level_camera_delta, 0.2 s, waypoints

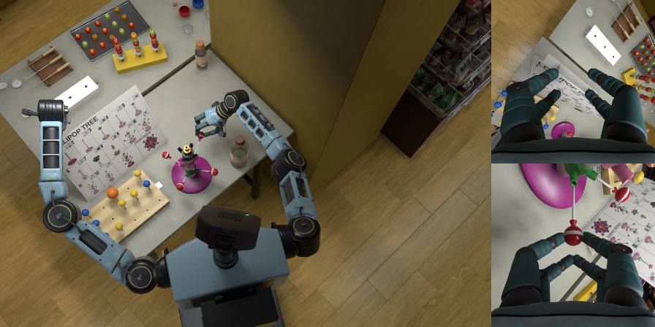R -120 1762 843, -59 79 -14, -78 -61 -15, 18, tips 18 -17 130, 19 18 131, -19 5 126, -19 -5 126. L -578 1544 755, -26 93 27, 15 -24 96, 40, tips 19 28 131, 19 -28 131, -19 -27 131, -19 27 131. Base. Camera 1897, 2 93 37, 100 -3 0

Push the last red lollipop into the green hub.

R498504493500500500485t500530484i500455467m500470477r500530477 L500500500500500500499i500500500m500500500r500500500 B500500500
